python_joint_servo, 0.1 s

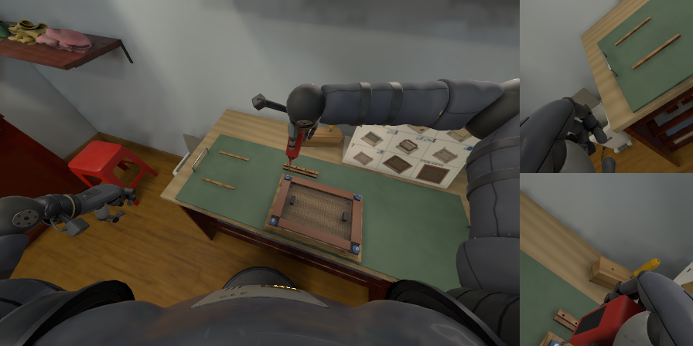R joints 97 33 -97 116 58 -92 103, 521 -109 1064, 0 0 -100, 94 -34 0, 36, tips 15 21 124, 20 71 126, 4 71 125, -13 68 122, -28 67 109. L joints -41 46 42 131 -113 68 170, 335 404 957, 0 -1 -100, -96 30 0, 8, tips 17 -30 107, 18 -63 108, 6 -44 74, -10 -40 66, -21 -39 59. Torso joints 756. Base. Head 0 55. Camera 123 0 1456, 57 0 -82, 0 -100 0
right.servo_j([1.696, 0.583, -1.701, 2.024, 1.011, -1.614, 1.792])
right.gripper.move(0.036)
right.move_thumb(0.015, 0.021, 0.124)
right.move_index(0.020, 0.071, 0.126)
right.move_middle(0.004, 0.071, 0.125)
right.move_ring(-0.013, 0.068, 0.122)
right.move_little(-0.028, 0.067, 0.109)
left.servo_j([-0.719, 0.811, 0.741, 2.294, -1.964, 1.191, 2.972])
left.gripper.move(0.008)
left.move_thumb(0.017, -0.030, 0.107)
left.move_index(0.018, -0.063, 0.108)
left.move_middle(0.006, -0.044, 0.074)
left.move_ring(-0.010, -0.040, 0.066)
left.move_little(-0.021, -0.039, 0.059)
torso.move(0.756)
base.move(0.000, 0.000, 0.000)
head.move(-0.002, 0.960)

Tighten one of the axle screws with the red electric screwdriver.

right.servo_j([1.681, 0.583, -1.709, 2.027, 0.993, -1.610, 1.802])
right.gripper.move(0.021)
right.move_thumb(0.017, 0.062, 0.108)
right.move_index(0.020, 0.047, 0.118)
right.move_middle(0.005, 0.059, 0.121)
right.move_ring(-0.012, 0.062, 0.120)
left.servo_j([-0.719, 0.810, 0.742, 2.295, -1.963, 1.191, 2.971])
left.move_ring(-0.010, -0.040, 0.065)
left.move_little(-0.021, -0.040, 0.059)
